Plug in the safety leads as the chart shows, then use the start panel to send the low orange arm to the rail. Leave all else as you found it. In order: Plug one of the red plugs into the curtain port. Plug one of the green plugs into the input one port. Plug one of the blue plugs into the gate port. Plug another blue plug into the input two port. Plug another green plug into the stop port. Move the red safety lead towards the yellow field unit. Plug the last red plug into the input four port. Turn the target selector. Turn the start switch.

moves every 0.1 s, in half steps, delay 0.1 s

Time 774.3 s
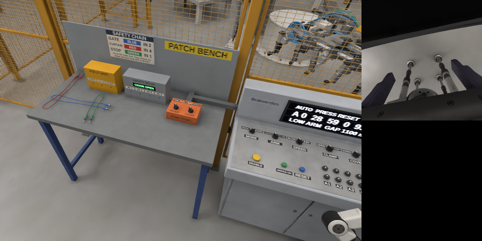C544 R785803356500600500597500475110e699774362

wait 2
B500503500
B500506500
B500509500
B500511500
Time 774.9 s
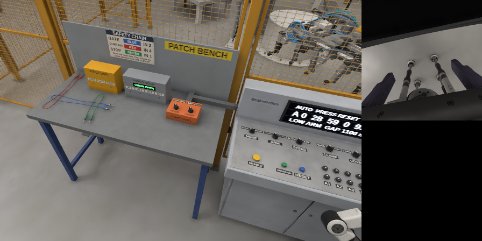C544 R783803357500600500597500475110e697774363

B499514500
B499518500
B499521500
B500523500
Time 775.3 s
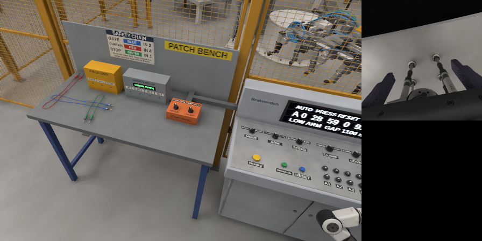C544 R776803358500600500597500475110e691774364

B500525500
B499527500
B499530500
B499533500
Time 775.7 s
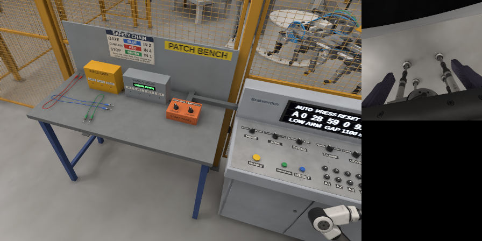C544 R766803361500600500597500475110e680774367

B499535500
B499537500
B499538500
B499540500
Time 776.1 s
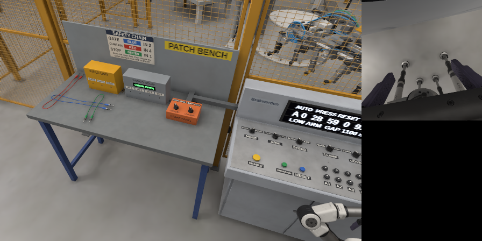C544 R751803364500600500597500475110e666774370

B499542501
B499544501
B498545500
B498546500
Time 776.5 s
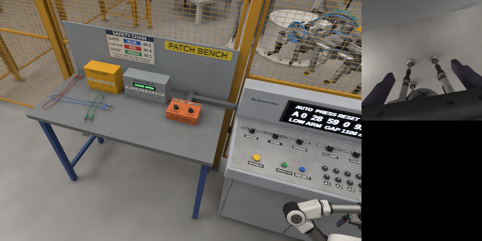C544 R734804368500600500597500475110e648774374

B499547500
B499548500
B499548500
B498548500
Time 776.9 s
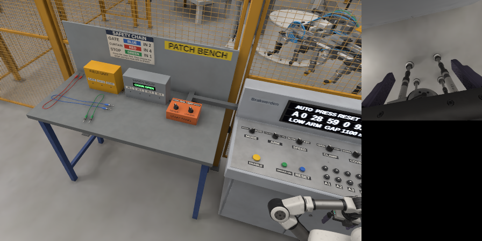C544 R715803372500600500597500475110e629774379

B499549500
B499549500
B499549500
B498549500
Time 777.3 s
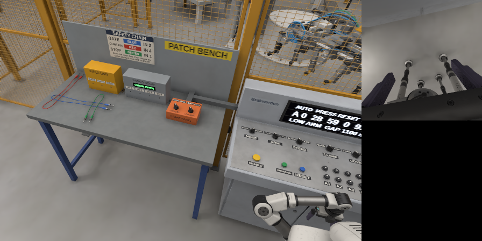C544 R696804377500600500597500475110e610774383

B498549500
B498548501
B499547501
B499546500
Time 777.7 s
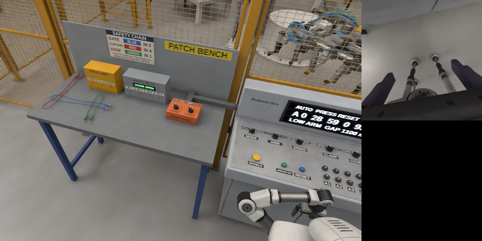C544 R676803381500600500597500475110e591774387

B499545500
B499543500
B499542500
B499540500
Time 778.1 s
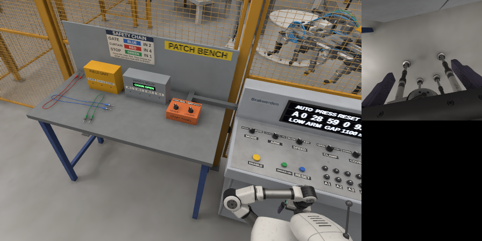C544 R659804386500600500597500475110e574774392

B499538500
B499536500
B499535500
B499533500
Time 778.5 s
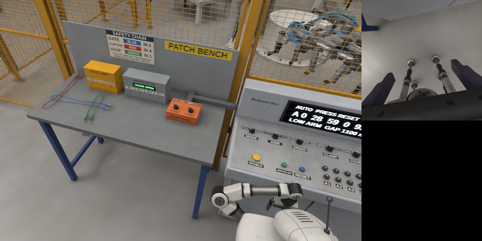C544 R645803389500600500597500475110e559774395

B499530500
B499528500
B499525500
B499523500
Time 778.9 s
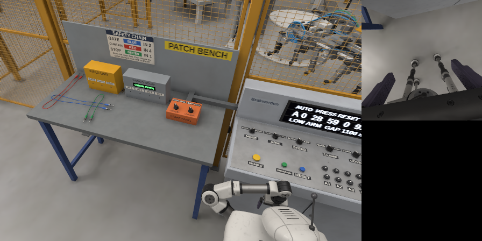C544 R633803392500600500597500475110e547774398

B500520500
B500517500
B500514500
B499511500
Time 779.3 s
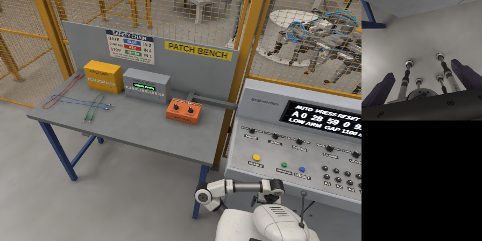C544 R626803393500600500597500475110e540774399

B499509500
B500506500
hold
hold
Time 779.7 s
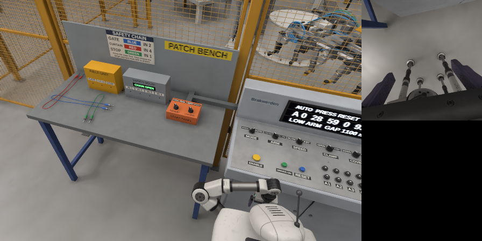C544 R623803394500600500597500475110e538774400

hold
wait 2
R500498500
R500492500e500492500
R500484500e500484500
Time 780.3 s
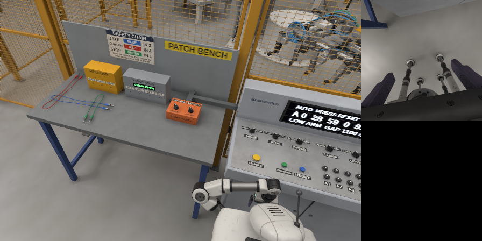C544 R624803394500600500597500475110e538773400

R500478500e500476500
R500472500e500472500
R500466500e500464500
R500458500e500458500
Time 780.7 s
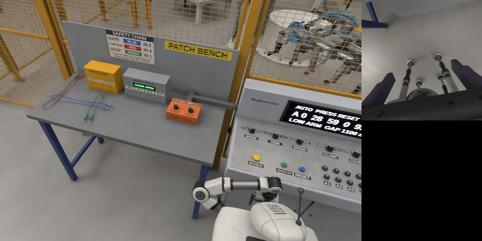C544 R624798394500600500597500475110e538767400

R500452500e500454500
R500446500e502454501
R500446500e502454501
R500454500e500456500
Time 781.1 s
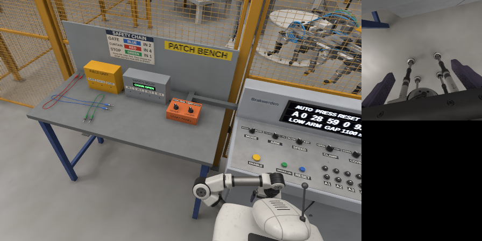C544 R624788394500600500597500475110e538758400

R500456500e500456500
R500456500e500456500
R500456500e500456500
R500460500e500458500
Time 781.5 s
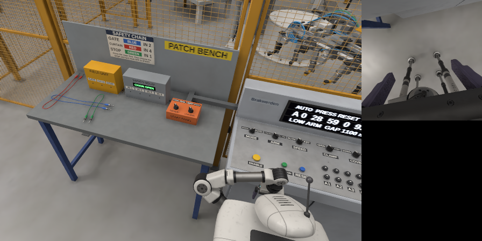C544 R624779394500600500597500475110e538749400

R500458500e500458500
R500458500e500458500
R500458500e500458500
R500460500e500458500
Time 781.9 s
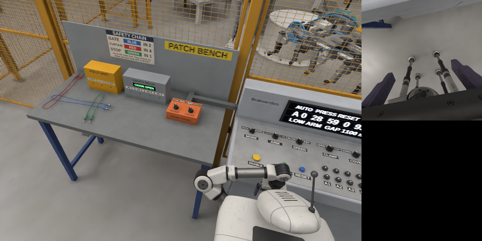C544 R624770394500600500597500475110e538740400

R500456500e500456500
R500456500e500456500
R500456500e500456500
R500458500e500458500
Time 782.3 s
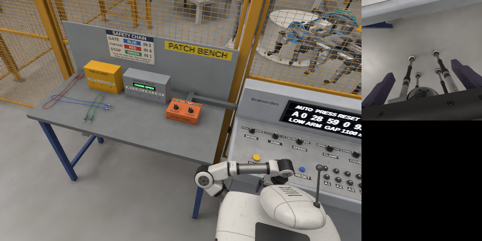C544 R624761394500600500597500475110e538732400

R500458500e500458500
R500458500e500458500
R500458500e500458500
R500458500e500458500
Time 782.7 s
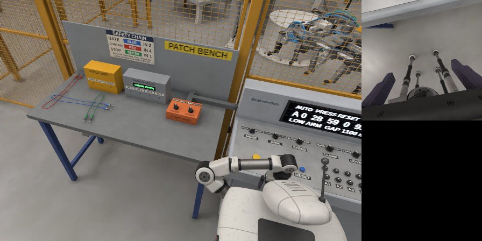C544 R624753394500600500597500475110e538723400

R500458500e500458500
R500458500e500458500
R500458500e500458500
R500460500e500458500
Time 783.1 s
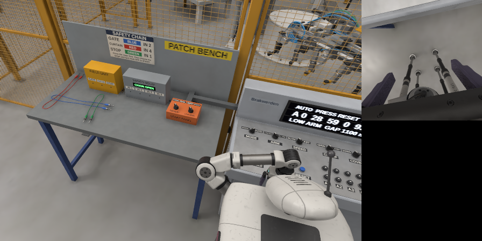C544 R624744394500600500597500475110e538714400

R500460500e500458500
R500458500e500458500
R500456500e500458500
R500458500e500458500
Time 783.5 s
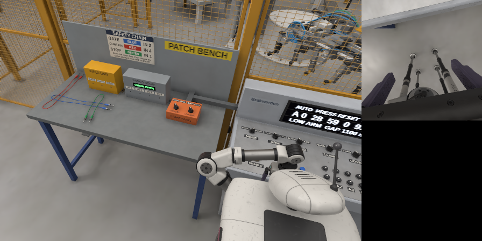C544 R624736394500600500597500475110e538706400

R500458500e500458500
R500458500e500458500
R500460500e500458500
R500458500e500458500
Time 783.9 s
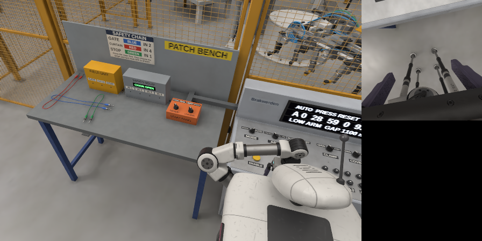C544 R624727394500600500597500475110e538697400

R500458500e500458500
R500456500e500458500
R500458500e500458500
R500460500e500458500
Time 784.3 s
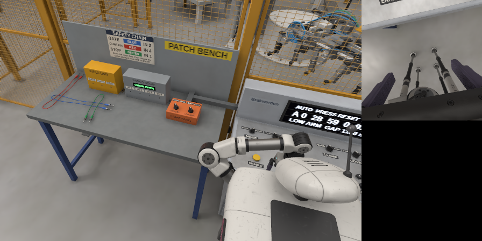C544 R624718394500600500597500475110e538689400

R500458500e500458500
R500458500e500458500
R500460500e500458500
R500464500e497460501
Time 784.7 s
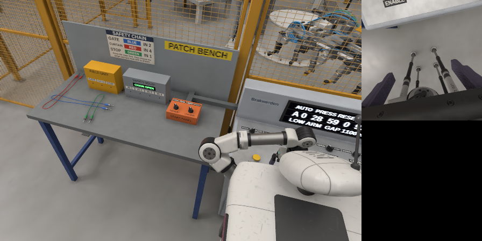C544 R624710394500600500597500475110e538680400

R500470500e497462501
R500476500e497470501
R500484500e498482499
R500490500e500492500
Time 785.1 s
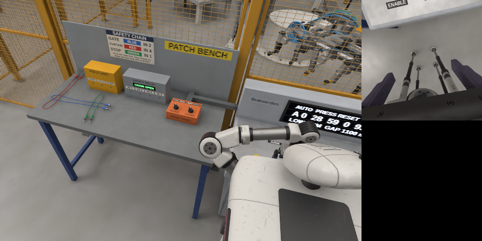C544 R624704394500600500597500475110e538674400

hold
R500498500
hold
hold
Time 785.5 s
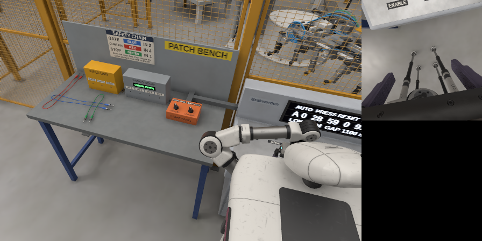C544 R624704394500600500597500475110e538674400

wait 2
B500501500
B500503500
B501505500
B501507500
B501508500
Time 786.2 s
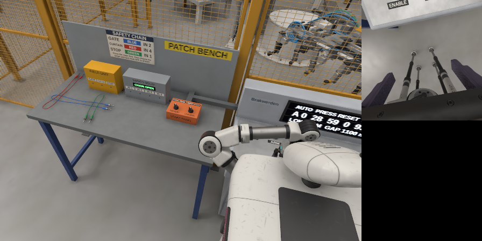C544 R622704394500600500597500475110e536674401

B501510500
B501511500
B501513499
B501515499
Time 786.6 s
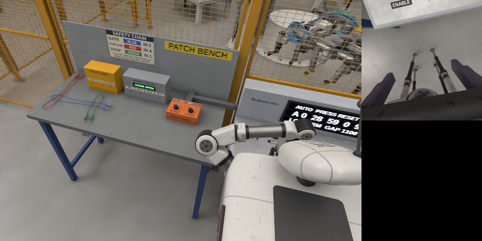C544 R619704396500600500597500475110e532674402

B502517500
B502518500
B502519500
B502521499
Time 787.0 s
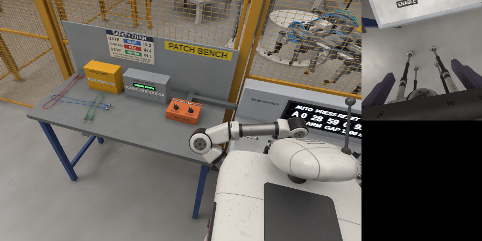C544 R612704398500600500597500475110e526674405

B503523500
B503524500
B503526500
B503527499
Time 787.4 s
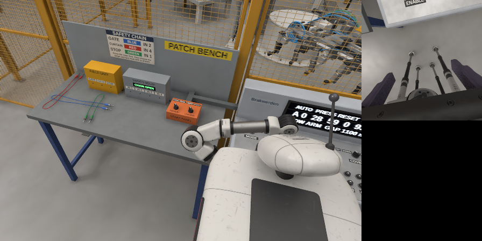C544 R603704402500600500597500475110e517674408

B503529499
B503530499
B503531499
B503532499
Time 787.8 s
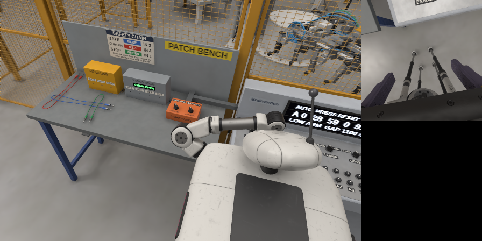C544 R593704406500600500597500474110e506674413

B503534500
B504535500
B504536500
B504537499
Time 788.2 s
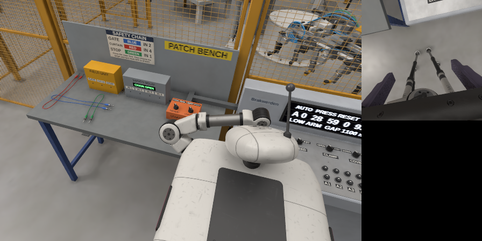C544 R580703411500600500597500474110e492674418

B504539499
B504540499
B504541499
B505541499
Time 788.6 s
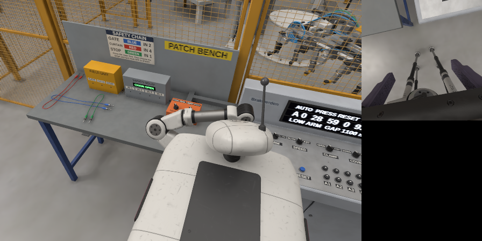C544 R565704416500600500597500474110e478674424

B505542499
B505544500
B504545499
B505545499
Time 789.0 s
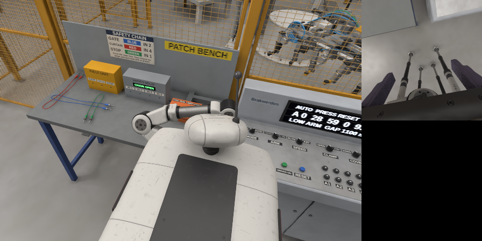C544 R549704423500600500597500474110e461674430

B505545499
B505546499
B505547499
B505548499
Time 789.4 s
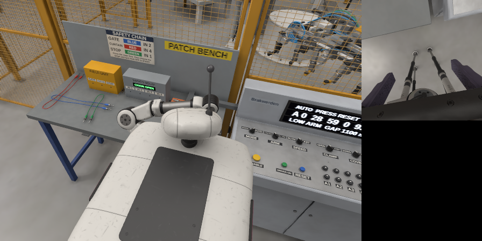C544 R532704429500600500596500473110e444674437

B505549500
B505549499
B505549499
B505549499
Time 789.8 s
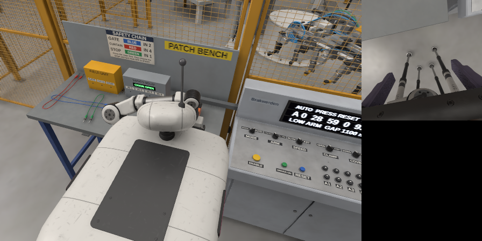C544 R513704436500600500596500473110e426674445

B505550499
B505550499
B505551499
B506551499
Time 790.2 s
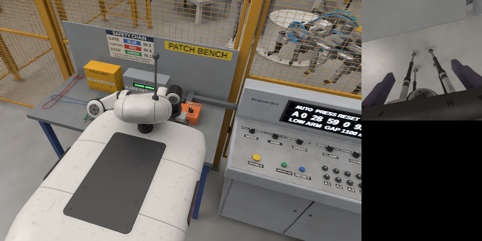C544 R495704444500600500596500473110e407674452

B506551499
B506550499
B505550499
B505550499
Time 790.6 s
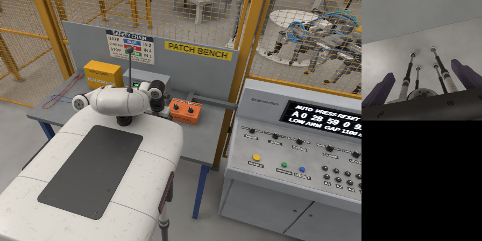C544 R476704452500600500596500473110e388674460

B505550499
B505550499
B505550499
B505550499
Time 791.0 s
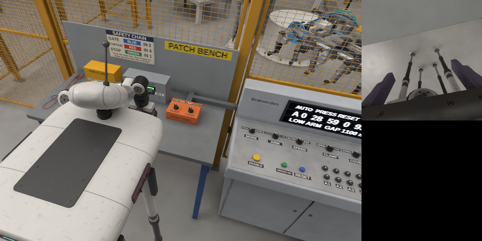C544 R457704459500600500596500472110e369674468

B505549500
B505549500
B505548499
B505548499
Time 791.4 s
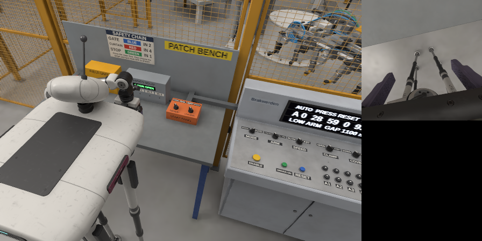C544 R439704466500600500596500472110e351674476

B505547499
B505546499
B505545499
B505545499
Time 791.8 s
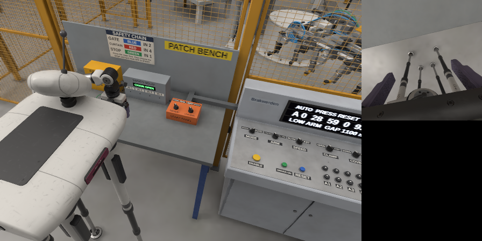C544 R421704474500600500596500472110e334674483

B505544499
B505544499
B504543499
B504542499
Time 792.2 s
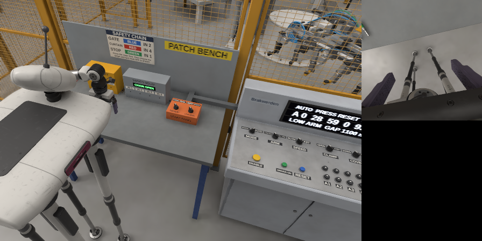C544 R405704481500600500596500472110e317674490

B504540500
B505539500
B504538499
B504537499
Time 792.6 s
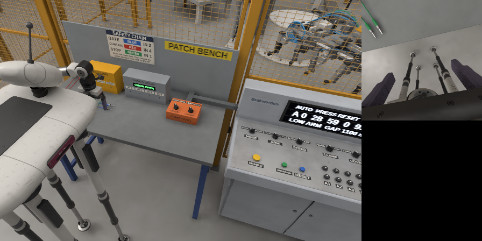C544 R390704487500600500596500472110e303674496

B504536499
B504535500
B503534499
B503532499
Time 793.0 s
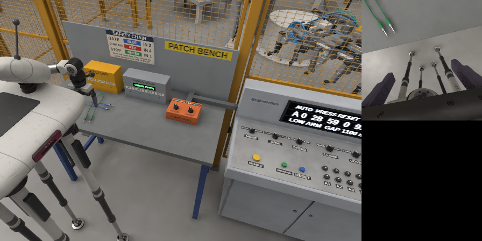C544 R376704492500600500596500472110e289674502

B503531499
B503529500
B503528500
B503527500
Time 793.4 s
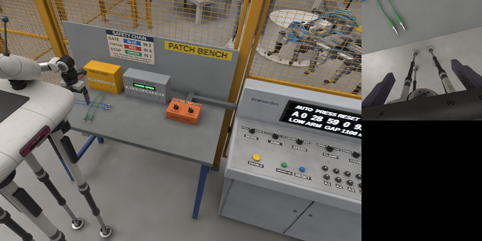C544 R365704497500600500596500471110e278674507

B503526499
B503524499
B502522500
B502520500
